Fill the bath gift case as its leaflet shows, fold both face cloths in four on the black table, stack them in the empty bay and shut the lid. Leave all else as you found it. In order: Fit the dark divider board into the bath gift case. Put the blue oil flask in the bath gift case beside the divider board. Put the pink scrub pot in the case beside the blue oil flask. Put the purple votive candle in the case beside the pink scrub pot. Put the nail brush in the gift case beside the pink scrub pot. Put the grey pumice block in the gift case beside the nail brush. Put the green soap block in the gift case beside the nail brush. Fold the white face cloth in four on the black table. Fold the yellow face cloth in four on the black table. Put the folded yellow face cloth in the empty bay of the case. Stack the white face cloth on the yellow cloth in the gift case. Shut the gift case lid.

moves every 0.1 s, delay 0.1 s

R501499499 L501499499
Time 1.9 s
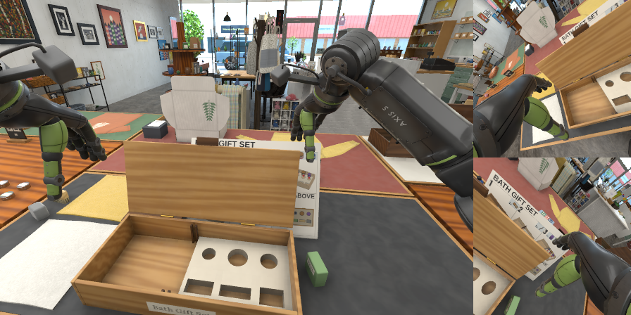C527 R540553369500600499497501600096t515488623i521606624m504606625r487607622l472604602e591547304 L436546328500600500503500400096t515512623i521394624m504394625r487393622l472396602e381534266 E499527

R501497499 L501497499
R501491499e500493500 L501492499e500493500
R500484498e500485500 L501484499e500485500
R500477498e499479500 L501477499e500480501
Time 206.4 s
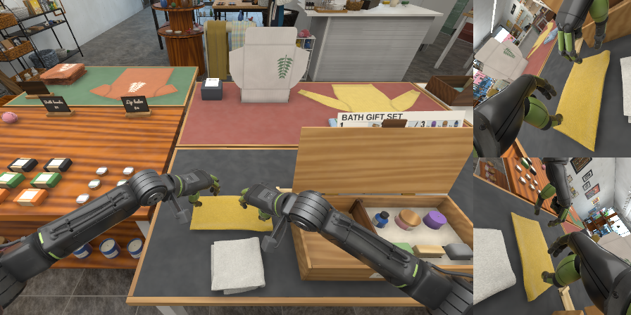C543 R513637340495597525422480560040t515519625i523574625m506574625r490540566l479539560e599607275 L479637353508598519423519439041t515481625i524426625m506426625r490460566l479461559e399596280 E500543

R491498499496484496500 L510498511494517503500
R490499499496484496500 L511498511494516503500
R490499500496484496500 L511498511495516503500
R489499500495484496500 L512498510495517503500
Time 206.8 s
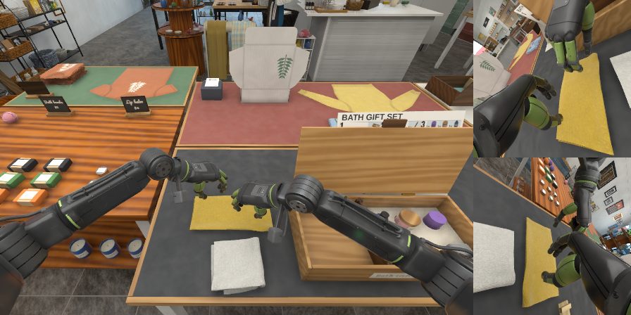C543 R509637340496598518409488540040t515519625i523574625m506574625r490540566l479539560e597602283 L484637358507599509410510459041t515481625i524426625m506426625r490460566l479461559e407592291 E500543

R487498500495484496500 L513499509495517503500e528490523
R485499500496483496500 L515500507495517503500
R482500500496484497500 L517500504495516503500
R481501499496485497500 L520500501495515503500
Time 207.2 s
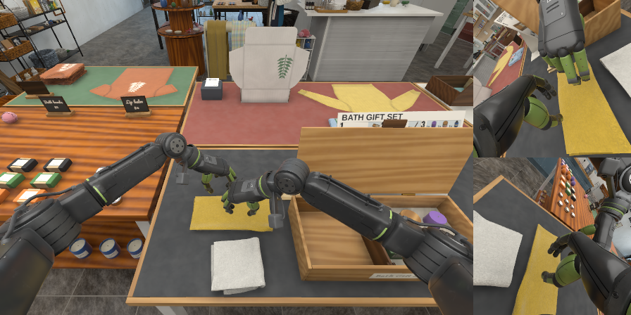C543 R503637340498599511402496517040t515519625i523574625m506574625r490540566l479539560e590598291 L490637361504600499402504482041t515481625i524426625m506426625r490460566l479461559e420588300 E500543

R482501499497486496500 L519501500495514503500
R486500499498490497500 L515500499497511502500
R491499499499494499500 L510499499498507501500
R496499499499497499500
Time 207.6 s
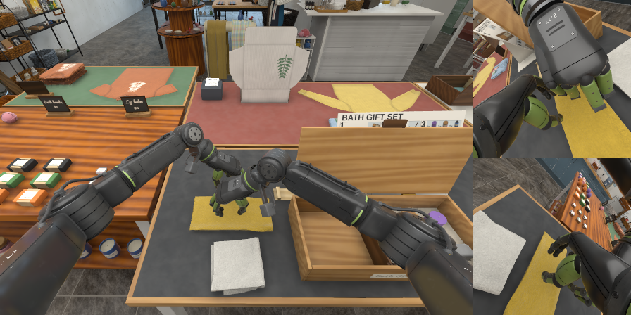C543 R497638340500600507400500501040t515519625i523574625m506574625r490540566l479539560e582596296 L496638361500600493400500499041t515481625i524426625m506426625r490460566l479461559e432585305 E500543

hold
R499499499
hold
hold
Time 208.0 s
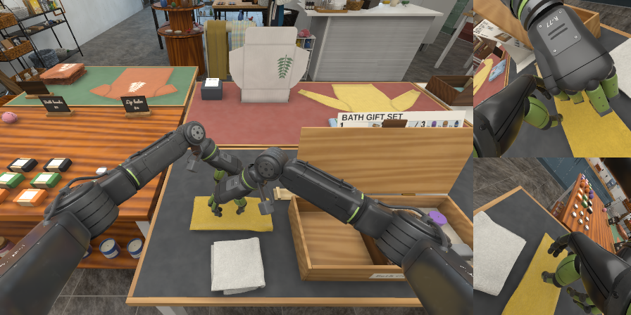C543 R496638340501600506400501500040t515519625i523574625m506574625r490540566l479539560e581596297 L497638361500600493400500499041t515481625i524426625m506426625r490460566l479461559e433585305 E500543

hold
R501504499t500495500i500505500m500505500 L501504499t500505500i500495500m500495500
R501511500501500501500 L502511500
R501520501e499506497 L503520500
R501526501500501501500 L503526501501501500500
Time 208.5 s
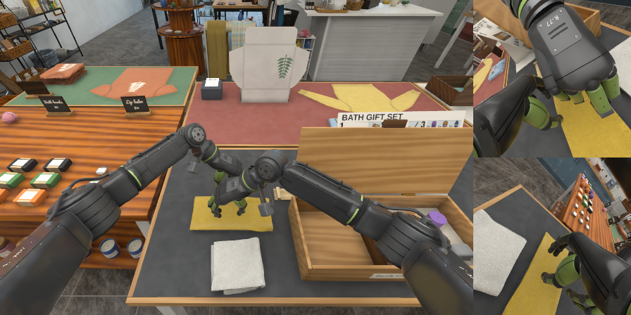C543 R496642340500600507400500500048t515515625i523578625m506579625r490540566l479539560e582597296 L497641362500600493400500499049t515485625i524421625m506421625r490460566l479461559e435587305 E500543

R501524501 L502526500
R501520499 L501520500
R500513499501500500500 L500513499
R500507499 L500508498
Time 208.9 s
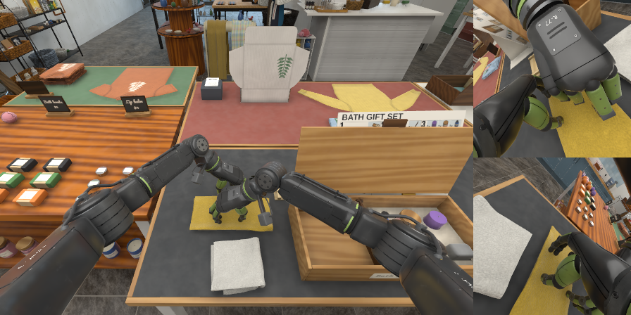C543 R497652340499600507400499501050t515515625i523579625m506579625r490540566l479539560e580600294 L498652362500600493400500500050t515486625i524421625m506421625r490460566l479461559e440590304 E500543

R500503499
hold
hold
hold
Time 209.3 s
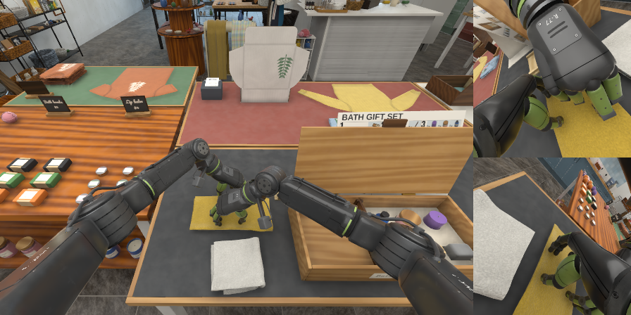C543 R497653341499600507400499501050t515515625i523579625m506579625r490540566l479539560e580601293 L498653362500600493400500500050t515486625i524421625m506421625r490460566l479461559e441590304 E500543

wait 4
R500500499
R500501499 L499500498
R500502499 L499502498
R500502499 L500503498
R500502499 L500502498
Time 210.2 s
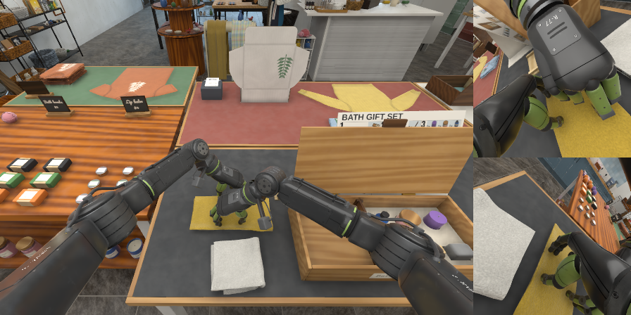C543 R497654341499600507400499501050t515515625i523579625m506579625r490540566l479539560e580601293 L498654362500600493400500500050t515486625i524421625m506420625r490460566l479461559e441590304 E500543

R500502499 L500502498
R500502499i501501500
Rt500500499 Lt499500499i499500500
R500502499 L499502498
